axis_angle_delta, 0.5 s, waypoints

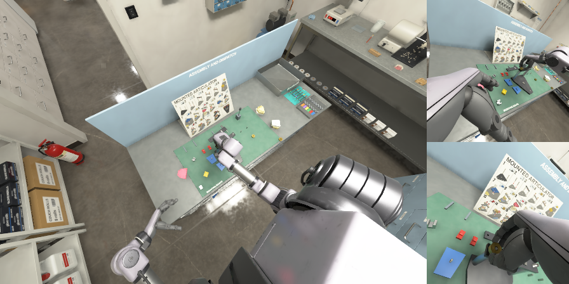R 407 -317 146, 3 0 -100, 93 -36 3, 19, tips 14 29 124, 22 63 125, 5 62 125, -12 43 56, -28 40 51. L 297 94 244, -50 -67 -55, -86 47 21, 96, tips 15 12 123, 26 -105 124, 5 -106 125, -16 -106 122, -40 -102 103. Base. Head -48 66. Camera 200 -44 962, 27 -30 -91, -74 -67 0

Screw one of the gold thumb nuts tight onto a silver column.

right position: 0.0 0.0 -0.1; rotation: -0.07 -0.01 -1.00 11.2; gripper: 0.4; thumb: 0.1 0.4 -0.1; index: 0.0 -0.2 -0.1; middle: 0.0 -0.2 -0.1; ring: 0.0 0.0 0.0; little: 0.0 -0.1 0.0
left position: 0.0 -0.1 0.0; index: 0.0 0.0 0.0; middle: 0.0 0.0 0.0
base: 0.0 0.0 0.0
